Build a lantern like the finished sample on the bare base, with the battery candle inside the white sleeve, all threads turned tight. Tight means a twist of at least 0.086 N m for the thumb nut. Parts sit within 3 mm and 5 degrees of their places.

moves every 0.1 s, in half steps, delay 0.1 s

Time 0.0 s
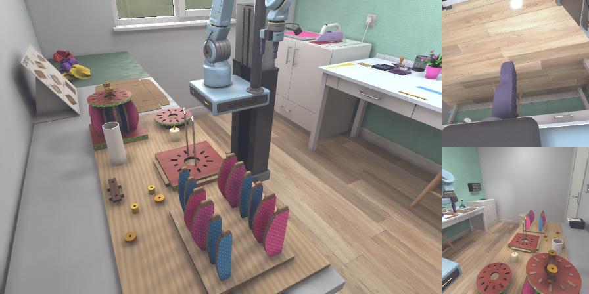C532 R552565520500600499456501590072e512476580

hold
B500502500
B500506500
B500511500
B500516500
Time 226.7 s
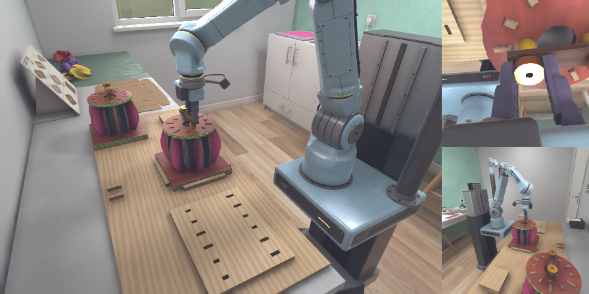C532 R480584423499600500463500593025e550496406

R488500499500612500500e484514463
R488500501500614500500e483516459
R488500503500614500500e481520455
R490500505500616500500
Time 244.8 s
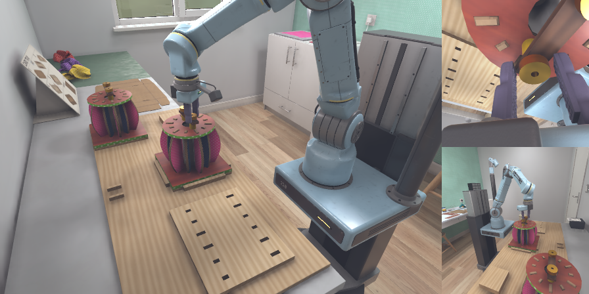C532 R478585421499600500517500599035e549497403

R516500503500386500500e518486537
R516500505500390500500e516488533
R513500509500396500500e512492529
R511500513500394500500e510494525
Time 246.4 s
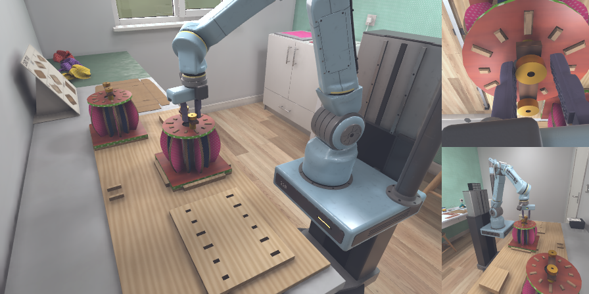C532 R481585427499600500420500440032e552494417

hold
R500500496500526500487
R501500492500556500500
R503502490500578500500
R503502490500592500500
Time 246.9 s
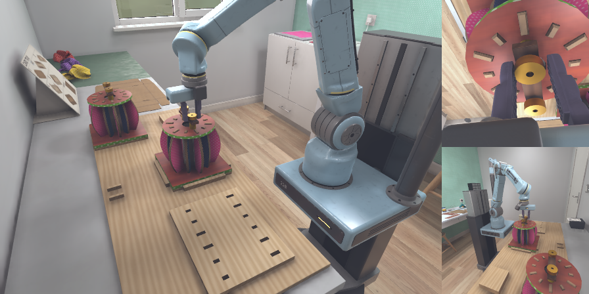C532 R481585426499600500406499466025e552494416

R501502490500598500500e499502478
R499502490500604500493e498502474
R497502490500604500500
R495502492500602500504
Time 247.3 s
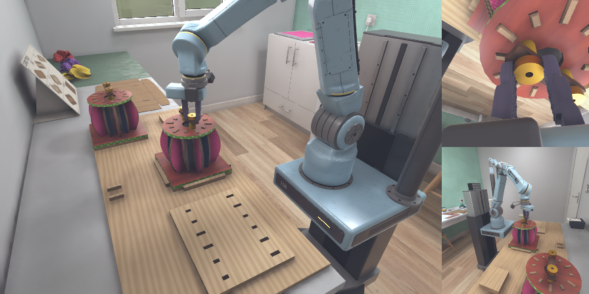C532 R481585424499600500408499539024e552495411

R495502492500602500500
R492502494500604500500
R490502495500608500500
R490502497500610500500e486512463
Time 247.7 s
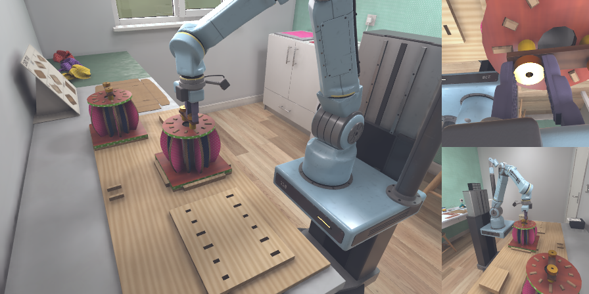C532 R480585422499600500463499593024e550496407

R490502499500610500500e485514457
R490502501500612500500e483518457
R490502503500606500500e483518459
R492502505500592500500e484518463
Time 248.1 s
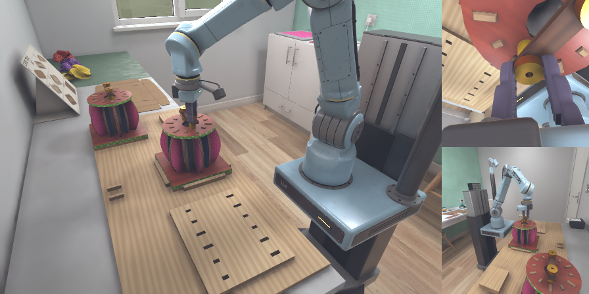C532 R477585423499600501545500589024e547499397

R494502506500580500500e484518465
R496502506500578500500
R496500506500576500500
R497500508500576500500
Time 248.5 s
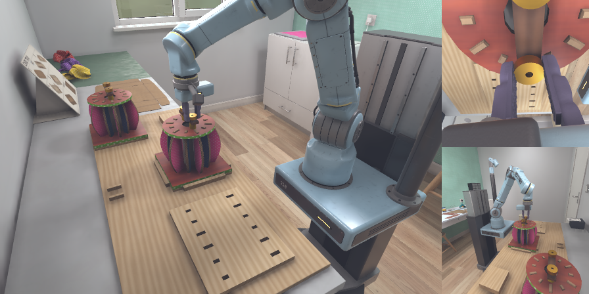C532 R476585424499600501588500547024e544503390

R498500506500568500500
R500500498500490500500
hold
hold
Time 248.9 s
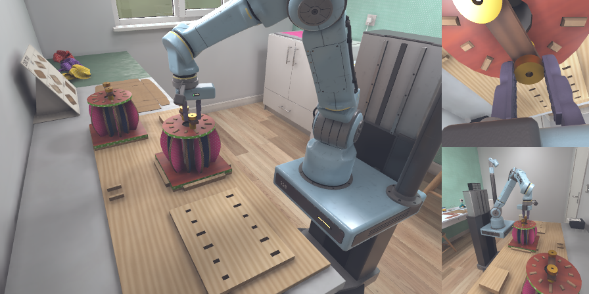C532 R476585424499600501596500530025e543504389

hold
hold
R498500502500526500500
R498500506500552500500
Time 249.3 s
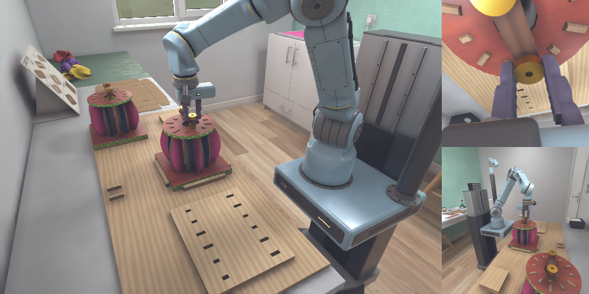C532 R476585425499600500596500529024e543504388

R498500506500562500500e484524465
R500500506500560500500
R500500504500540500500
R502500502500514500490
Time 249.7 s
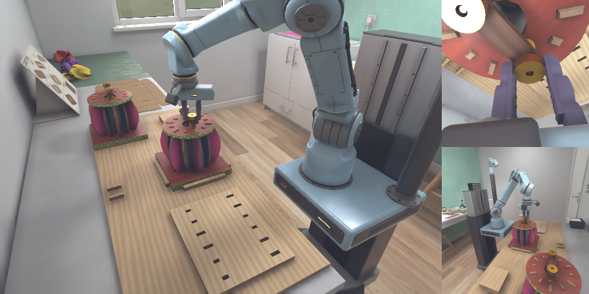C532 R475585426500600501599500487026e540509382

R502500502
hold
hold
hold
R502500506500536500500
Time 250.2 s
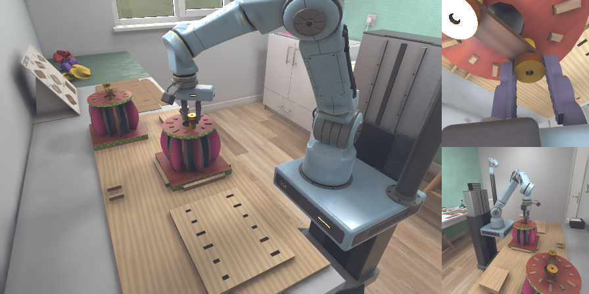C532 R475585426500600500599501484026e540509382

R503500508500566500500
R504502504500548500500
hold
hold
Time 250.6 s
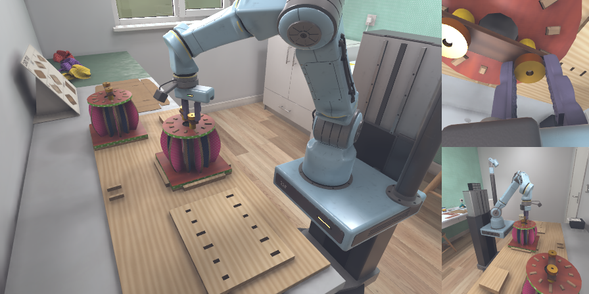C532 R476585427499600500589501454025e538512378

hold
R504502502500534500500
R506502506500564500500
R504502502500548500500
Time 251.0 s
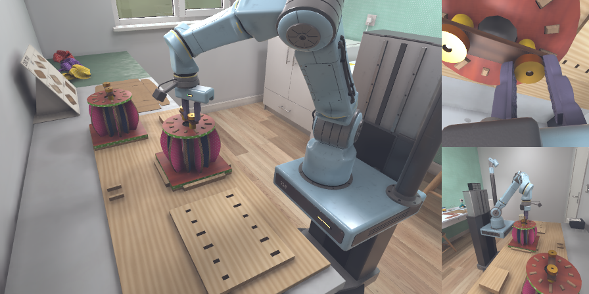C532 R476585427499600500579501439025e536516374

hold
R502502500500506500500
R502502500500504500504
R502502500500502500512
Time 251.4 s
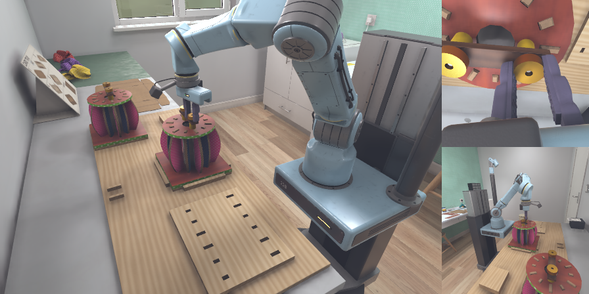C532 R476585428499600500570501429024e535516373

hold
hold
hold
R500500500
R498498502
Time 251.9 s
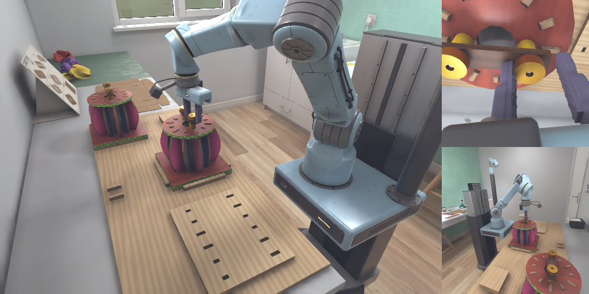C532 R476585428499600500570501428036e535517373

R496494504
R498488504e498500500
R500478502
R500452500
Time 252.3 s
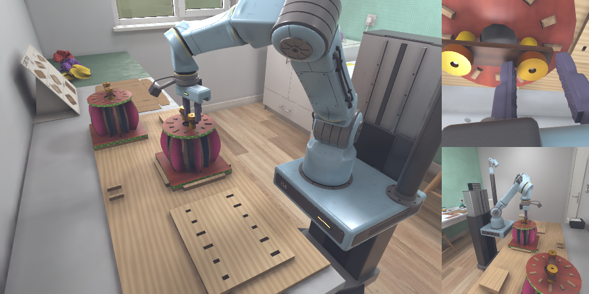C532 R476583428499600500570501428036e535516374

R502424500500498500500
R510410499500484500500
R518410499500468500505
R530424500500450500500
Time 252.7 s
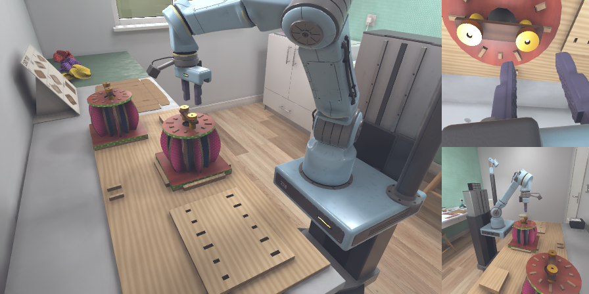C532 R477566428499600500576501435036e545507381

R538452498500436500514
R542476497500428500500
R546492499500428500514
R542500499500430498500
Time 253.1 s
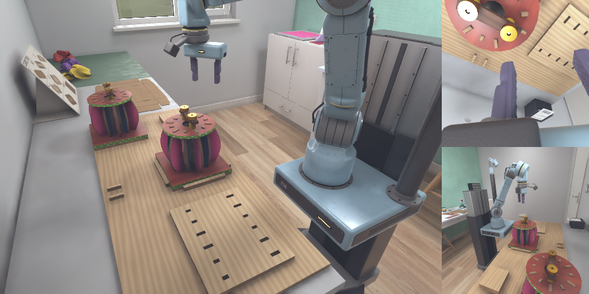C532 R486557428499600500598501479054e561496394

R536502498500440498514e553476555
R524502498500458500500e536486538
R514500499500478500500
R504500500500490500500
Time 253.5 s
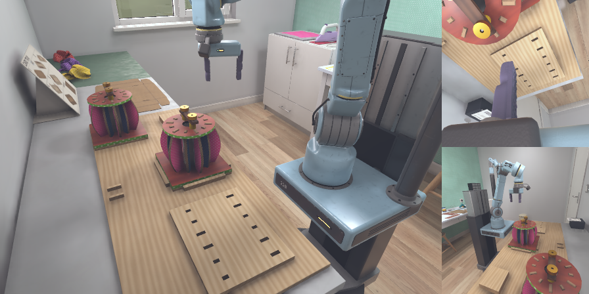C532 R493557428499600500598501518072e570492403

R502500500
hold
hold
hold
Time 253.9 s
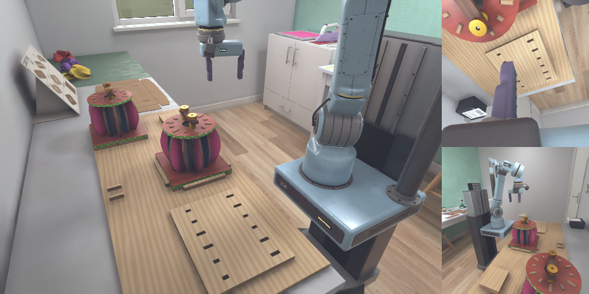C532 R493557428499600500598501520072e570492404

hold
hold
hold
hold
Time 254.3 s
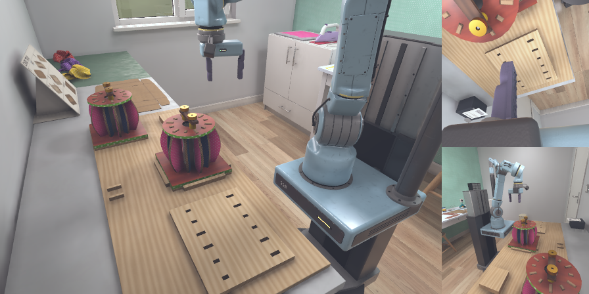C532 R493557428499600500598501520072e570492404

hold
hold
hold
hold
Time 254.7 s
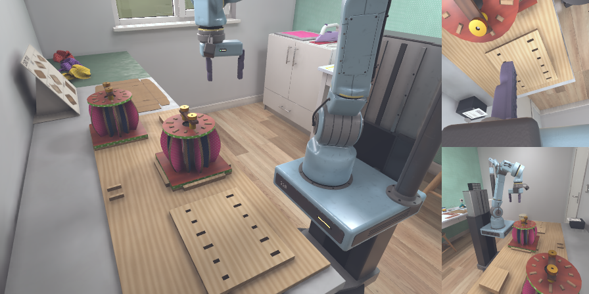C532 R493557428499600500598501520072e570492404

done
